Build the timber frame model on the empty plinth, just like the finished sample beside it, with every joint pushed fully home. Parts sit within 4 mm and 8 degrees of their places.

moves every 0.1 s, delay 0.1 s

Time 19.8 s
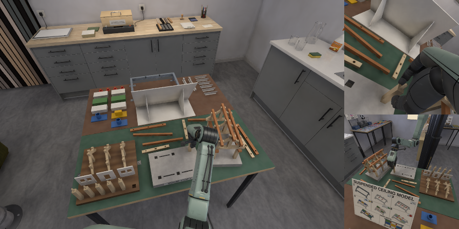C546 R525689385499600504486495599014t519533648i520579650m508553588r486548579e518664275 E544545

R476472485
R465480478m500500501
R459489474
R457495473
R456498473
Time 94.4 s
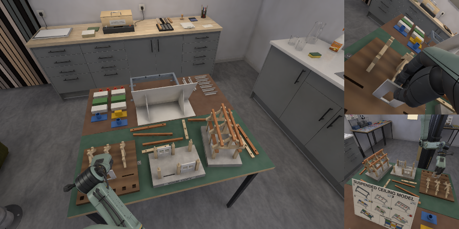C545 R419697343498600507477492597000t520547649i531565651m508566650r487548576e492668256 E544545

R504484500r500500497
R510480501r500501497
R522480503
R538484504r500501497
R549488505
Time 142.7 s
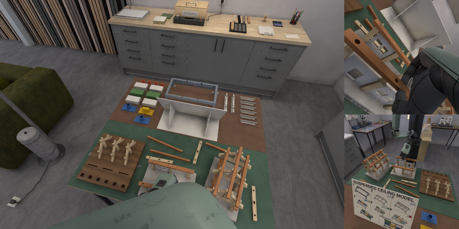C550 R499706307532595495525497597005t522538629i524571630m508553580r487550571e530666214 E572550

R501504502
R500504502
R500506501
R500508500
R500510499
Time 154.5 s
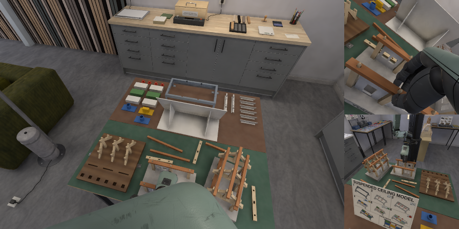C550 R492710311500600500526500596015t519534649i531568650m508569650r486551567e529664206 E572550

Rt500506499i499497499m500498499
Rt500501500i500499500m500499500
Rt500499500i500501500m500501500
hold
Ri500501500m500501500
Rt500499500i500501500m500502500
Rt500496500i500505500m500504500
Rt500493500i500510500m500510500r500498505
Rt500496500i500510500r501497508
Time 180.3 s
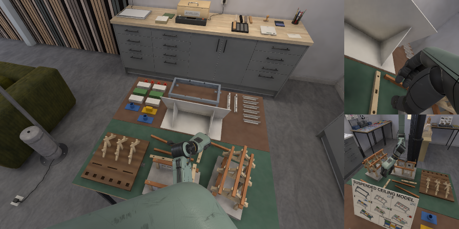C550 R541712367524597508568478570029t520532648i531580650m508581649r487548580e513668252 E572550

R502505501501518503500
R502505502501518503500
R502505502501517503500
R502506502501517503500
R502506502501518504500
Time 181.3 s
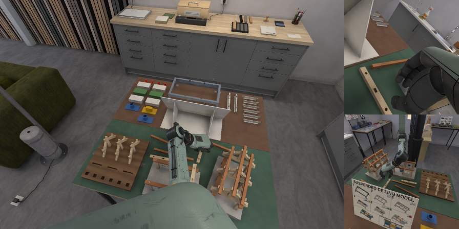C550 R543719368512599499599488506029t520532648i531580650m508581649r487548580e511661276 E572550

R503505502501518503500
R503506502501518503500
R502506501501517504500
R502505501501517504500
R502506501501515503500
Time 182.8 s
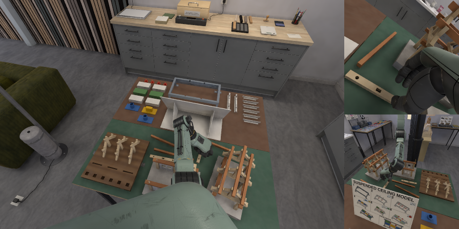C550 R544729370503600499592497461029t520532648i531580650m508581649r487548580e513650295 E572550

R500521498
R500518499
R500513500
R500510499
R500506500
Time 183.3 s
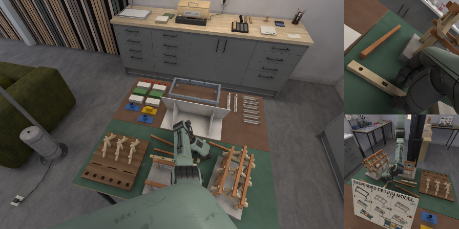C550 R544739369503600499592497461029t520532648i531580650m508581649r487548580e513647299 E572550

R500503500
hold
hold
Rt500502500i500497500m500497500
Rt500503500i500495500m500496500
Ri500495500m500496500
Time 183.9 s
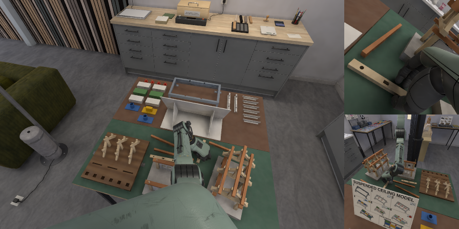C550 R544739369502600499592498461026t519533648i531577650m508578650r487548580e513646300 E572550

Rt500504500i500495500m500496500
Ri500495500m500496500
Rt500504500i500495500m500496500
Rt500504500i500495500m500496500
Rt500505500m500496500
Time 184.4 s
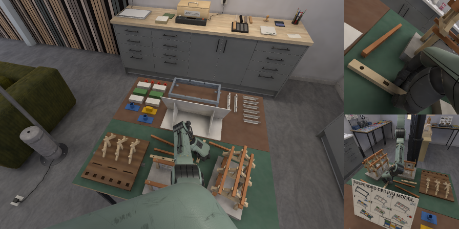C550 R544739369502600499592498461016t519536649i531570650m508572650r487548580e513646300 E572550

Rt500500499i500500499m500495500
Rt500503499i500497499m500499500
Rt501508498i499495499m500499499r500500498
Rt501512498i499494499m499498498r500500496
R500498499t501513497m499496498
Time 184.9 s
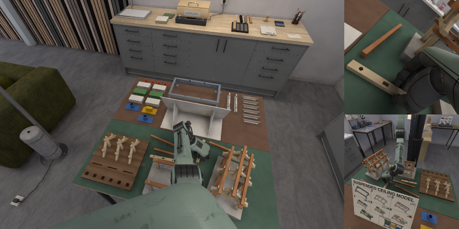C550 R544739369502600499592498461014t519537649i531569651m508571650r487548577e513646300 E572550

R500491499i499494498r500500496
R499484499500498500500r500500497
R497480497500493500500r500500497
R495479495500488499500r500501497
R493482493500485499500
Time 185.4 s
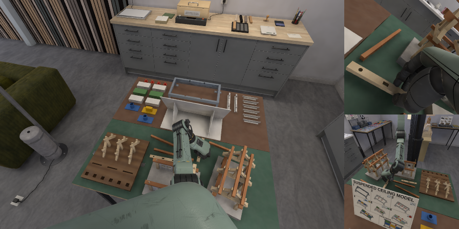C550 R543731368503600500596497471014t519537649i531569650m508571650r487549572e512653290 E572550

R492487492500483499500r500501497
R492489493500482499500
R491490493500481499500r500501497
R491490493500481498500
R491489493501482498500
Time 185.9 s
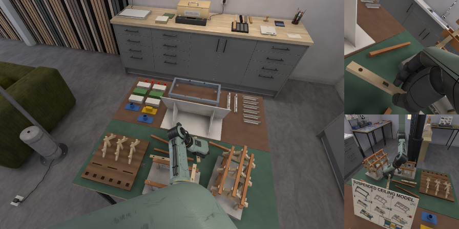C550 R537723364505600501599494509014t519537649i531569650m508571650r487551568e511662272 E572550

R492489493501482499500r500501499
R492490492500481499500
R492490492500482499500
R492490493500482499500
R492490493500482500500
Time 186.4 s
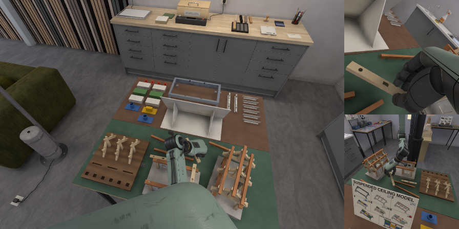C550 R533718360507600503592493540014t519537649i531569650m508571650r487551567e511667257 E572550

R492490493501482500500
R492489493501482499500
R492489493500482499500
R492490493500482499500
R492490493501482499500
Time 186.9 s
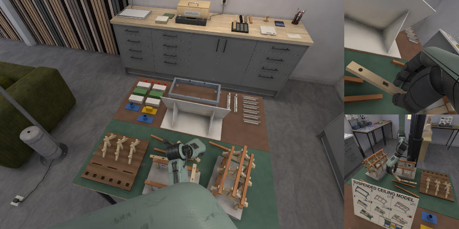C550 R528711356507600506569491571014t519537649i531569650m508571650r487551567e513669244 E572550

R492490493501482500500
R492489493500482500500
R492489493500482499500
R492490493500482499500
R492490493500481499500
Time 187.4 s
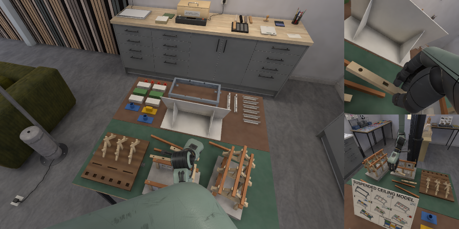C550 R524706353506599508543490590014t519537649i531569650m508571650r487551567e513669235 E572550

R493491494500484500500
R496495496500492500500
hold
hold
R497495498500492500500
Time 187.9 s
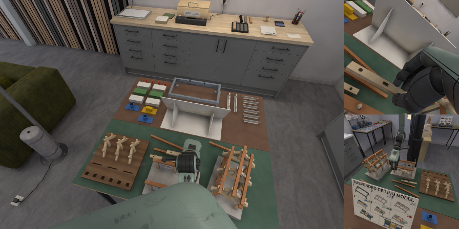C550 R522703351506599509530489595014t519537649i531569650m508571650r487551567e513669232 E572550

R493491494500484500500
R492489492501482499500
R492489493501482499500
R492489493500481500500
R492490494499481500500i498493498m500495498
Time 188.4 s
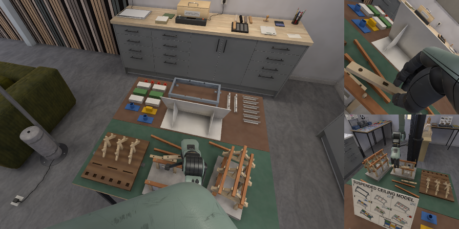C550 R518698348504599512496488599014t519537649i531569650m508571650r487551567e513669229 E572550

R492490494499482499500
R492489493500482499500
R492489493500482500500
R492489493500482500500
R492489493500482499500
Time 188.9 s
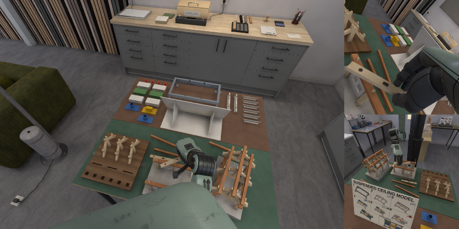C550 R513692344501599513462488592014t519537649i530569651m508570650r487551567e513669232 E572550

R493490494499482499500
R493490494499482499500
R492490494499482500500
R492490493499482500500
R492489493499482499500
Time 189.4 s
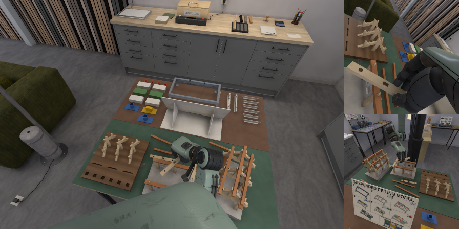C550 R509686340499599514432489573014t519537649i530569651m508570650r487551567e514669239 E572550

R492490493499481499500
R492490494499481500500
R493494494499482500500
R493500495498483499500
R494513496495484499500
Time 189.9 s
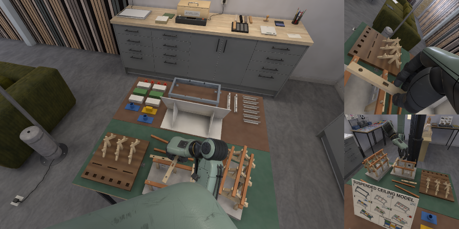C550 R504682336497599512411491544014t519537649i530569651m508570650r487551567e517669248 E572550

R495527497493485499500
R497534499494489499500
R498535500494493499500
R499527500496497499500
R500516500
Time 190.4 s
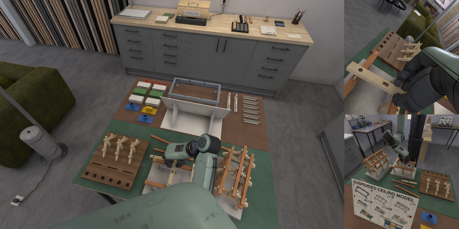C550 R503699335497600501404497528014t519537649i530569651m508570650r487551567e517668251 E572550

R501507499500500500500
R500502499
R500500500
hold
hold
R501501500499500500500
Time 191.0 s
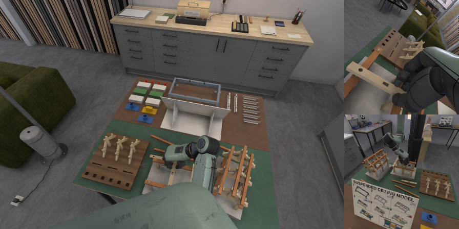C550 R503701335497600501404497528014t519537649i530569651m508570650r487551567e517668251 E572550

R501502500498501500500
R501503500498501500500
R501503500498501500500
R500504500498500501500
R499504500
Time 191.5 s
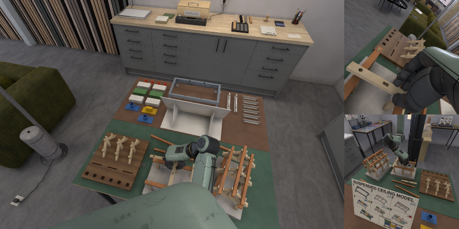C550 R503702335496600497404498529014t519537649i530569651m508570650r487551567e517668252 E572550

R498504501500500500500
R498504501
R499505500
R500507499
R500507499
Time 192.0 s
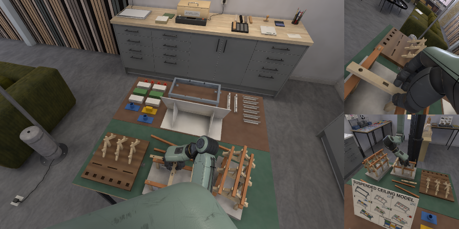C550 R503705335497600497404498529014t519537649i530569651m508570650r487551567e517668252 E572550

R500505500
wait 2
Rt501505499i500496499m500498499
Rt500501500i500499500m500499500
Rt500499500i500501500m500501500
Rm500501500
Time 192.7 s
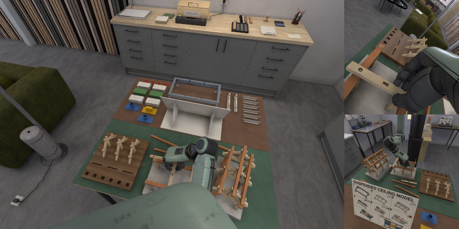C550 R502706335496600497404498529016t519535649i531570651m508571649r487551567e517668251 E572550

Rt500499500i500501500m500502500
Ri500502500
Rt500496500i499505500m500507501r500500501
Rt500494500i500510500m500511501r500498506
Rt501496500i500509499m500512501r500497508
R500501500t501499500i501505499m500510501r500498508
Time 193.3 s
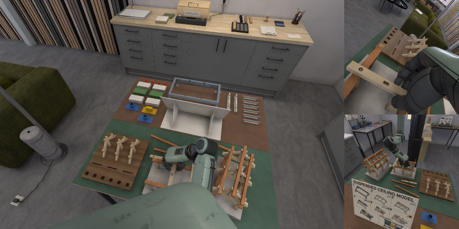C550 R502706335496600497404497529029t519530649i530578651m508578649r487550571e517668251 E572550

Rt501502499r500499506
Rt500502500r500500504
R500496500m500503502
R500487500
R498478503501503500500m500498500
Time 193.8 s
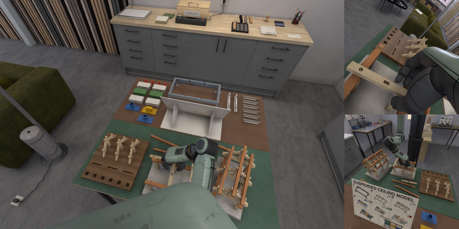C550 R503705335496600497404497529032t520532649i531581650m508585650r487548579e517668252 E572550

R494474508502509499500m500495499
R491481513503513499500
R488495516505515499500
R487506518506517499500
R487511518506518499500
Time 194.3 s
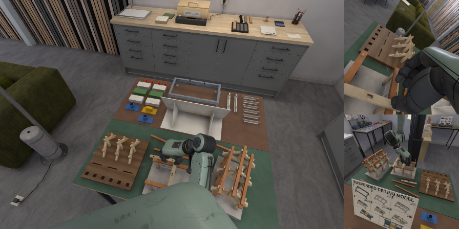C550 R498697342498600503412497548030t519532649i531581650m508581650r487549579e515668249 E572550

R487512518506518499500
R487512518506517499500
R487512518506517499500
R487513518506518499500
R487512518507518499500
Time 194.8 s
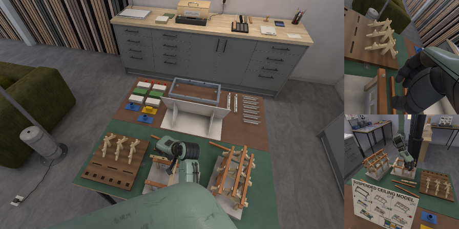C550 R491703353503599512434493574030t519532649i531581650m508581650r487549579e513669242 E572550

R487512518507518499500
R487513518506518498500
R487513518506517498500
R486512519506517499500
R486512519506518499500
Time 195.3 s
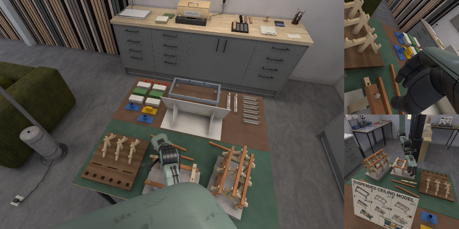C550 R483711364512597521465485593030t519532649i531581650m508581650r487549579e511669243 E572550

R486512519506518498500
R486513519506517498500
R486512519506517499500
R486513519506517499500
R486513519506517498500
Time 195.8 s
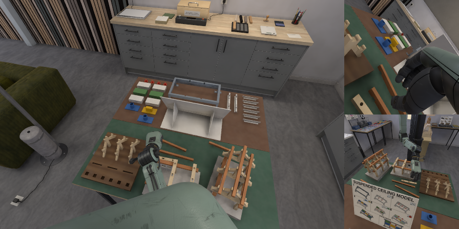C550 R476717375522594525497475597030t519532649i531581650m508581650r487549579e505667254 E572550

R486512519505518498500
R487511517505516498500
R489511515505514499500
R492511512503511499500
R495510508502507499500
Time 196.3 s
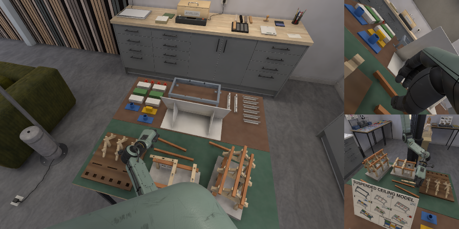C550 R471723384531592525523467592030t519532649i531581650m508581650r487549579e493661269 E572550

R497507503501503500500
hold
hold
hold
hold
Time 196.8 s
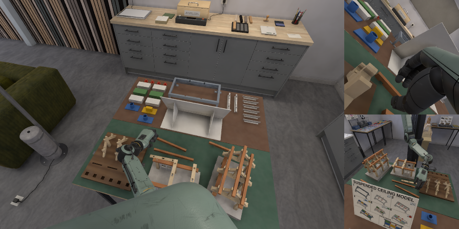C550 R469725385533591525526466590030t519532649i531581650m508581650r487549579e491660271 E572550

Rt500504500i500497500m500497500
Rt500503499i500499500m500499500
Rt500507498i499497499m500498499r500500498
Rt500501500i500498500m500498500r500500501
Rt500501500i500499500m500499500r500500501
Rt500504500i500498500m500498500r500500498
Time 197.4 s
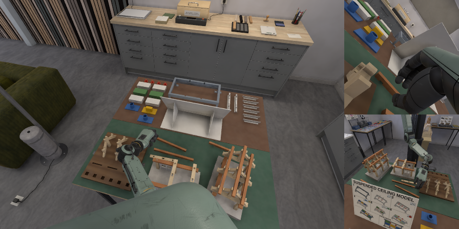C550 R469725385533591525526466590022t519536648i531577650m508578649r487548580e491660271 E572550

Rt500499500i500499500m500499500r500500501
Rt500501500r500500501
Rt500497501
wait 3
R501508500
R502517500
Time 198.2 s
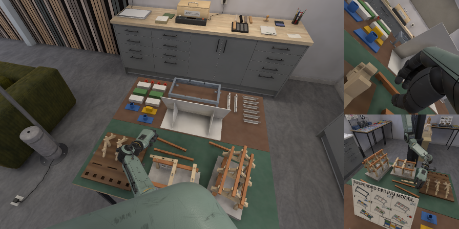C550 R470727385533591525526466590022t519536649i531576650m508577649r487549580e490660272 E572550

R502519500
R501517500
R500515500
R500512499
R502508499
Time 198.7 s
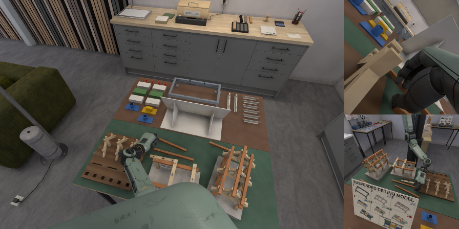C550 R470736385533591525526466590022t520536649i531576650m508577649r487549580e489658275 E572550

R504504499
R506502498
R507501497
R512500496
R517500495
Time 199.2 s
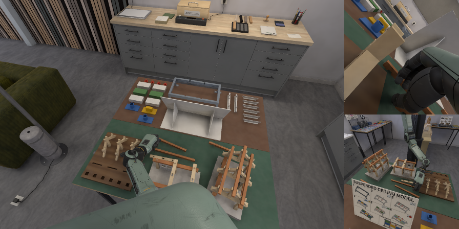C550 R474737384533591525526466590022t520536649i531576650m508577649r487549580e491659273 E572550

R519500494
R517500495
R508498497
R499494500
R497485501
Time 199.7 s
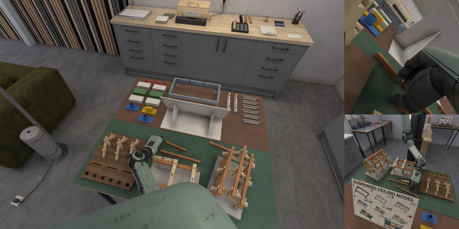C550 R480736382532591525526466590022t520536649i531576650m508577649r487549580e495662268 E572550

R499478500
R500480500
R500486500
R500492500
hold
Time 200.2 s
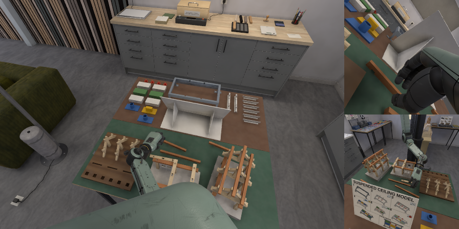C550 R480727382532591525526466590022t520536649i531576650m508577649r487549580e497663266 E572550

hold
hold
R499500496499500502500t500498499i500502500m500502500
R497499492496499505500t500496499i500504500m500504500
R494498488493498509500t500497500
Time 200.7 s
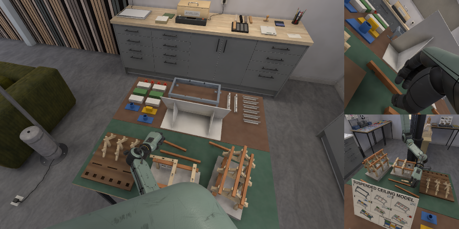C550 R479727380529593523527469591025t520534648i531578650m508579649r487549580e498664264 E572550

R492498485492497511500
R491498483491497512500
R491498482491497512500
R492498485492497511500
R493499488493497509500
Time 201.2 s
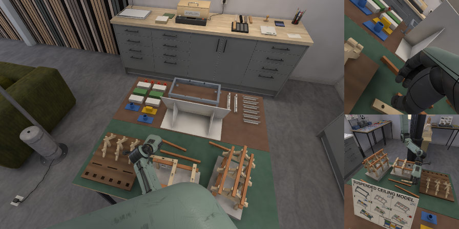C550 R473727371507599508526490596029t520532649i531580650m508581649r487549580e502666258 E572550

R495499492495498506500
R498499495497499504500
R499499498
hold
hold
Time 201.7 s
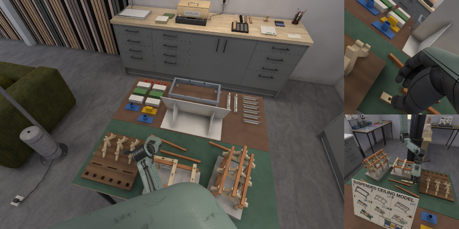C550 R471726368501600503524497597029t520532649i531580650m508581649r487549580e503666257 E572550

hold
R500508499
R501515499
R501520499
R501521499
R500518499500500500500
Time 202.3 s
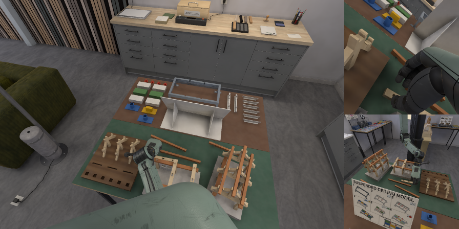C550 R472734368501600503524497597029t520532649i531580650m508581649r487549580e503666258 E572550

R500513499
R500510499
R500507500
hold
hold
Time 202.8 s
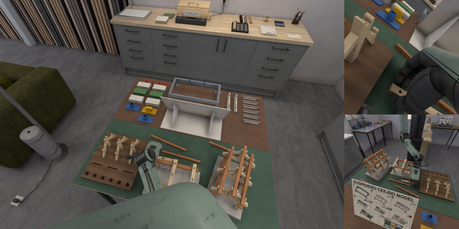C550 R472739368501600503524497597029t519532649i531580650m508581649r487549580e503666259 E572550

Rt500503500i500499500m500499500
Rt500506500i500496500m500496500
hold
R501502500t500506499i500496500m500496500
Rt500505500i500496500m500496500
Ri500496500m500496500
Rt500505500i500496500m500496500
